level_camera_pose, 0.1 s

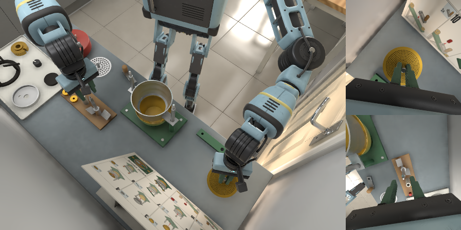R -266 710 417, 0 100 0, -70 0 -71, 35. L 195 814 151, -4 96 -26, -98 1 19, 11. Base. Camera 884, 3 90 43, 100 -3 0
R433678354500600500430500429035 L549703288496596474402501519011 B500500500

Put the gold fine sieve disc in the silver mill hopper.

L543694294495597474402501521000
